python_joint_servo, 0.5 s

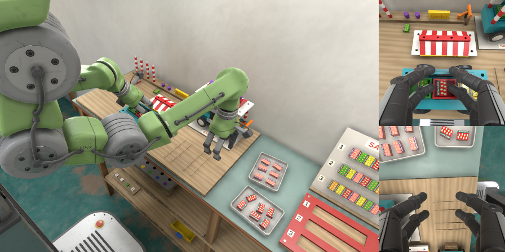R joints 18 -19 71 56 128 137 -70, 463 -322 124, 0 0 -100, -100 -1 0, 50, tips 19 -33 147, 18 33 147, -18 33 147, -18 -33 147. L joints -38 -54 82 69 3 -84 155, 441 26 112, 55 1 -84, 1 -100 0, 23, tips 18 20 147, 18 -20 147, -18 -21 147, -18 20 147. Torso joints 787. Base. Camera -24 -585 732, 56 46 -69, 66 -75 4
right.servo_j([0.316, -0.334, 1.233, 0.979, 2.239, 2.395, -1.227])
right.gripper.move(0.050)
right.move_thumb(0.019, -0.033, 0.147)
right.move_index(0.018, 0.033, 0.147)
right.move_middle(-0.018, 0.033, 0.147)
right.move_ring(-0.018, -0.033, 0.147)
left.servo_j([-0.661, -0.946, 1.437, 1.196, 0.054, -1.468, 2.712])
left.gripper.move(0.023)
left.move_thumb(0.018, 0.020, 0.147)
left.move_index(0.018, -0.020, 0.147)
left.move_middle(-0.018, -0.021, 0.147)
left.move_ring(-0.018, 0.020, 0.147)
torso.move(0.787)
base.move(0.000, 0.000, 0.000)

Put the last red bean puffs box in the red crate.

right.move_index(0.018, 0.033, 0.146)
left.servo_j([-0.419, -0.934, 1.476, 1.212, 0.191, -1.475, 2.437])
left.gripper.move(0.028)
left.move_thumb(0.018, 0.022, 0.147)
left.move_index(0.018, -0.022, 0.147)
left.move_middle(-0.018, -0.023, 0.147)
left.move_ring(-0.018, 0.022, 0.147)
